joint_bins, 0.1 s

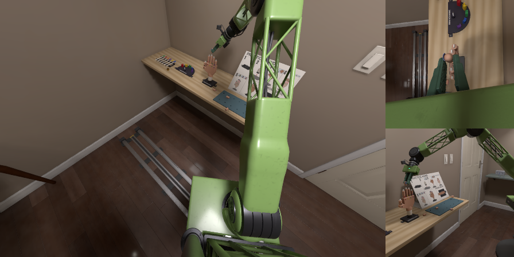R joints -3 44 76 45 51 -90, 1052 179 269, 24 56 -79, 91 -41 -1, 16. Torso joints 574. Base. Camera 12 203 725, 57 7 -82, 12 -99 0

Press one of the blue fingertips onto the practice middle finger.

128 128 127 128 128 128 0 128 128 128 128
